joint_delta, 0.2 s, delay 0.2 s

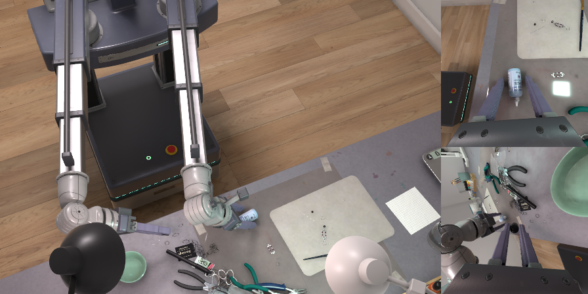R joints 15 153 145 56 -90 -160, 777 -165 82, 22 80 -56, -47 -42 -78, 19. L joints -18 191 216 -34 -105 -70, 802 63 25, -7 59 -80, 99 12 0, 48. Torso joints 477. Camera 1324 -284 1327, -49 24 -84, 41 91 3

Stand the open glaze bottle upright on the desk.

R500500500499500500481 L503499499514508502488 T501
